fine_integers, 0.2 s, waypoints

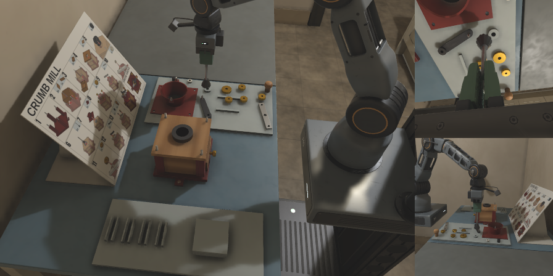R 493 -220 157, 0 0 -100, 1 -100 0, 6. Base. Camera 398 614 782, 7 -64 -77, -99 -12 2
49267,-21987,15690,-31406,-166,-48,621,0,0,0

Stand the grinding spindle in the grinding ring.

49747,-17378,18088,-31399,-171,-44,0,3,0,3
